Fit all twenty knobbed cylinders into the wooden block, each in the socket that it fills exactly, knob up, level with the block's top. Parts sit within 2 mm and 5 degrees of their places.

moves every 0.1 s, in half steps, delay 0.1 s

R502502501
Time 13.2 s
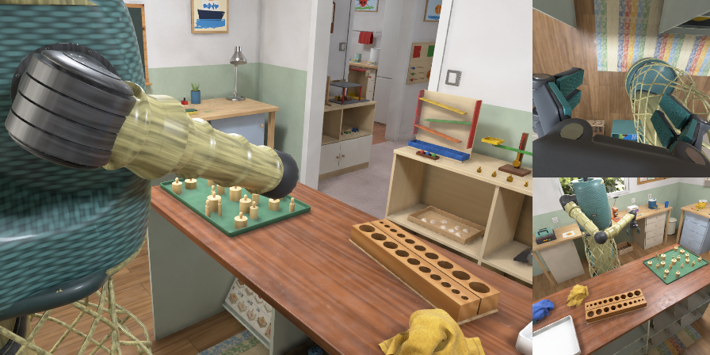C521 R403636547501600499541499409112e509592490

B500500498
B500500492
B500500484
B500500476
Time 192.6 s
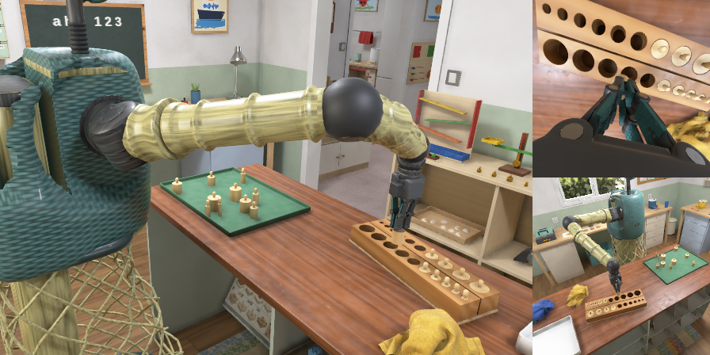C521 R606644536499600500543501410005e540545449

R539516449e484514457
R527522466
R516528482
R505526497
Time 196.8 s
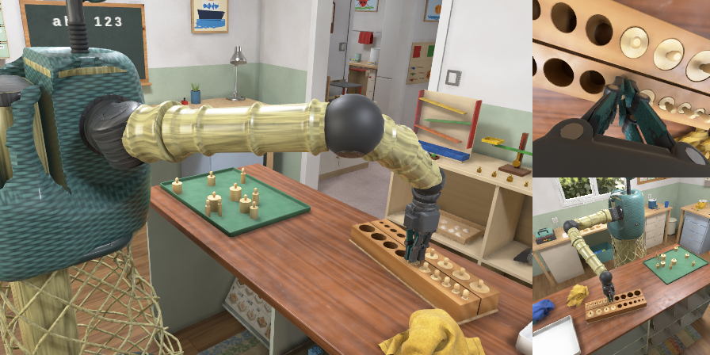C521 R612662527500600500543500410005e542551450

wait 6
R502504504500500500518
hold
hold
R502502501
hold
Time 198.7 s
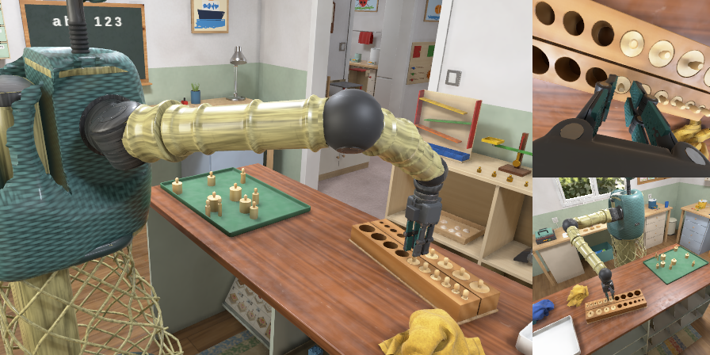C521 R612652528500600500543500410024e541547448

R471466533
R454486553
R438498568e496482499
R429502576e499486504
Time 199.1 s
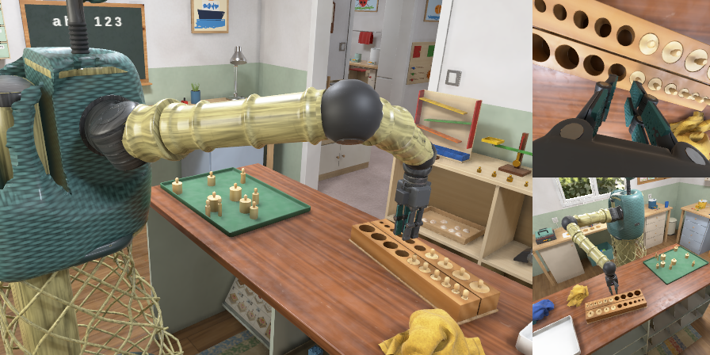C521 R604647536500600500543500410024e540544448

R424502577
R424502577
R424504577e503482521
R426504579
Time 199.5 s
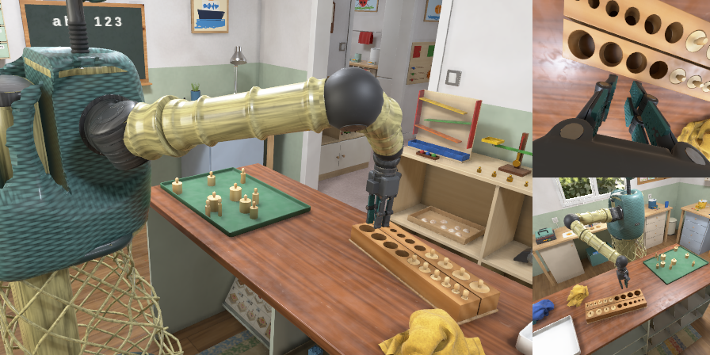C521 R585647555500600499543499410024e543540458

R427504577
R427502577e504476535
R426502576e504480538
R426502576e503478545
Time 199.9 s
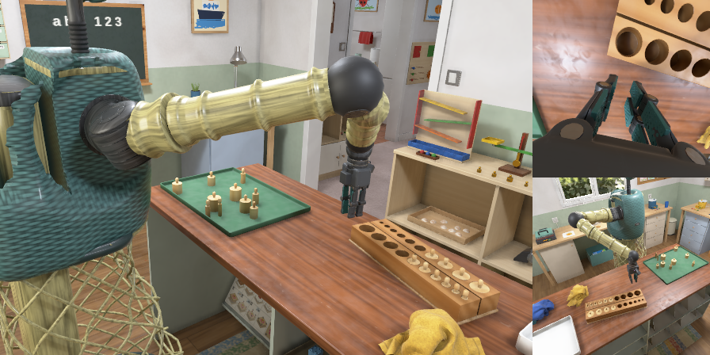C521 R568647572500600499543500410024e545535470

R427504577e503478551
R426504579e502478555
R426504579e501478559
R426504576e499478562
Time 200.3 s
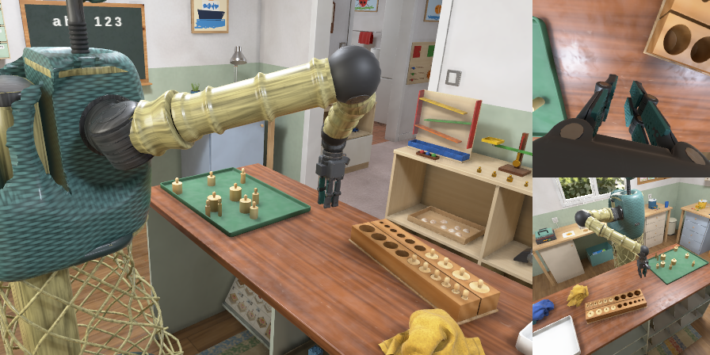C521 R553647587500600499543500410024e546533482

R427502577e497478564
R427502577e495480567
R424504577e492480573
R424504577e489480573
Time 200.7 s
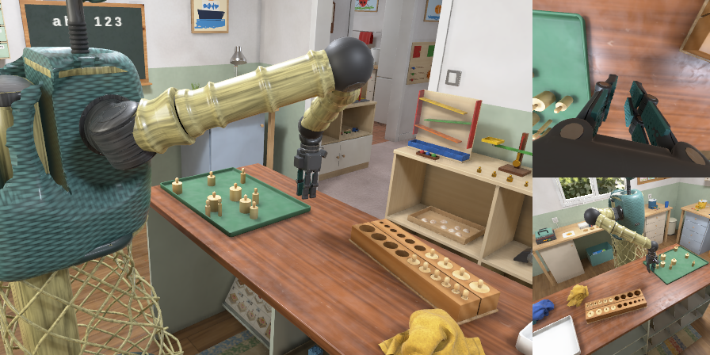C521 R537647603499600499543500410024e546530500

R427502577e486480573
R427502577e484484576
R427504577e480484578
R427506577e477486578
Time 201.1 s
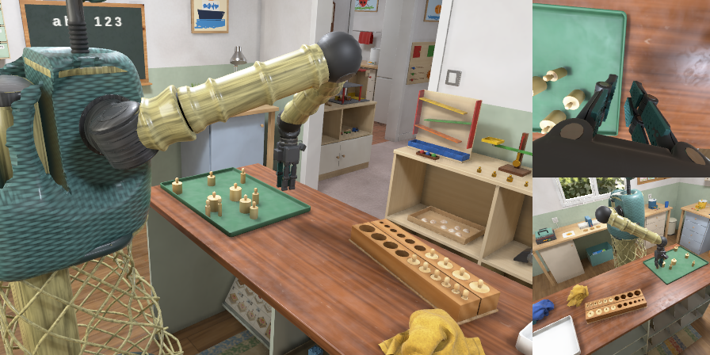C521 R520647620499600499543500410024e544528520

R426502579e473486580
R427502577e471486578
R426504576e468490579
R426504579e464492580
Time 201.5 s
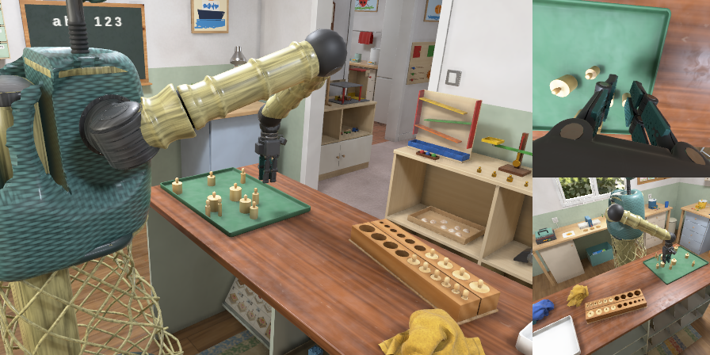C521 R501647639499600499543500410024e536528545

R426504579e461492578
R427502577e457492577
R426504576e455496575
R427504577e451500577
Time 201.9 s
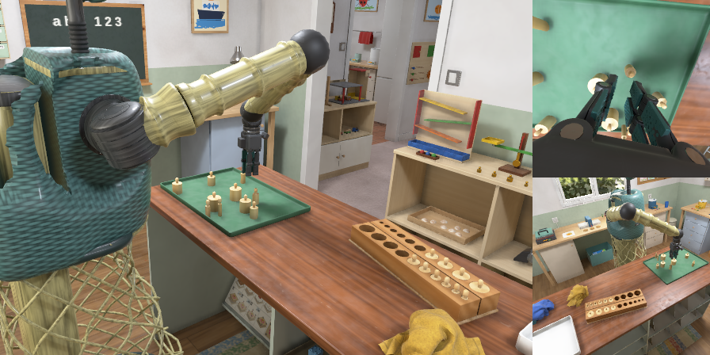C521 R484647656499600499543500410024e528530563

R426504579e450498573
R426502579e445500572
R426502579e444504570
R427504577503502500500e442504566
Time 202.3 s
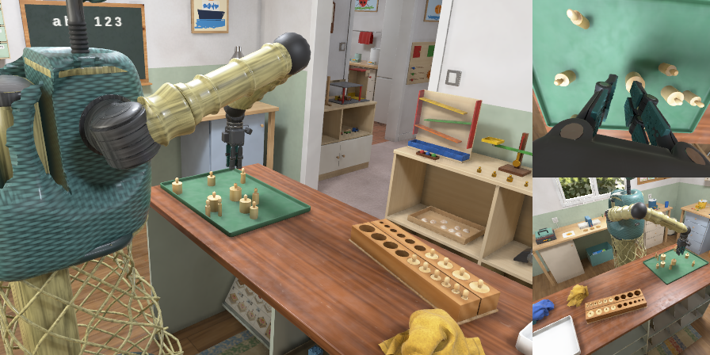C521 R467647673499600499543500410024e516534581

R429504576e438502565
R431504573e439504561
R436504567e441506555
R448514553e451508544
